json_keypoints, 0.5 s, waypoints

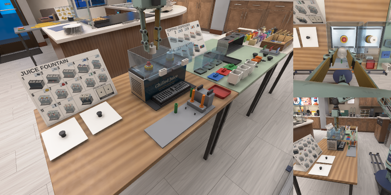R 836 -385 319, -2 1 -100, -55 -84 0, 40. Base. Camera 518 269 558, 39 -69 -61, -89 -45 -6
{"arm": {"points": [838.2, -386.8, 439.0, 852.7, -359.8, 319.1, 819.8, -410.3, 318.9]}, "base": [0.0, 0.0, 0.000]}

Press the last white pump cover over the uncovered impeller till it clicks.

{"arm": {"points": [876.0, -416.1, 375.1, 887.0, -394.2, 255.0, 865.4, -439.1, 255.2]}, "base": [0.1, 0.0, 0.000]}
